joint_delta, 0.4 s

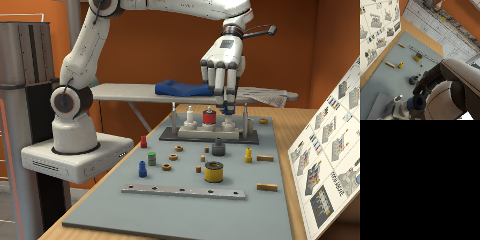R joints -22 19 82 -72 111 72, 613 81 120, -2 -1 -100, 12 -99 1, 31, tips 21 37 176, 34 89 178, 9 90 178, -15 61 80, -31 59 72. Torso joints 368. Base. Camera 957 -792 320, -48 84 -26, 87 50 -1

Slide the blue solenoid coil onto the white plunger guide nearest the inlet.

R500508530522456545485t501509498i499494498m500497498r500500500l501500501
